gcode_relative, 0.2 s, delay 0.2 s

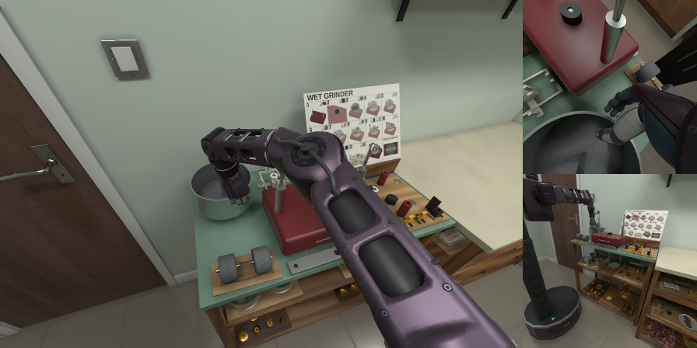R 593 45 954, 57 12 -81, -68 -48 -55, 30, tips 13 18 105, 18 60 106, 3 61 106, -10 61 102, -23 62 92. Base. Head -2 40. Camera 136 -4 1401, 77 -3 -64, -4 -100 0

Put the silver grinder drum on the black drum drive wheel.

G91 G1 X-0.5 Y-0.4 Z-19.0 A0.0 B0.1 C0.2 S30.0
